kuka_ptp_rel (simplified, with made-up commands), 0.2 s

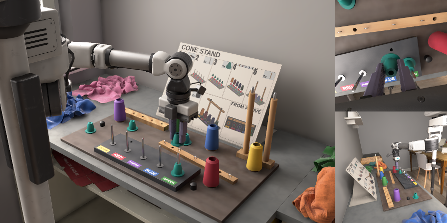R joints -54 86 94 122 96 88 113, 650 -49 124, 1 0 -100, -1 -100 0, 24. Torso joints 688. Base. Camera -161 -653 687, 71 56 -43, 63 -78 1

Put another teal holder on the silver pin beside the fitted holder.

PTP_REL {A1 -4.92, A2 0.49, A3 -1.37, A4 5.54, A5 -1.17, A6 1.30, A7 -0.50}
GRIP(19.5)
